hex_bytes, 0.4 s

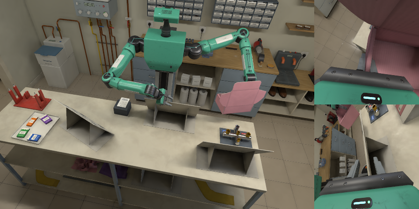R 135 1042 1110, 71 67 23, -17 48 -86, 43. L 771 1140 1214, 7 90 -42, -99 0 -16, 9. Base. Camera 1308, 3 70 72, 100 -4 0

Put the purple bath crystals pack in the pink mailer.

7007063537825686895DC8008047FD800800800F60800800800
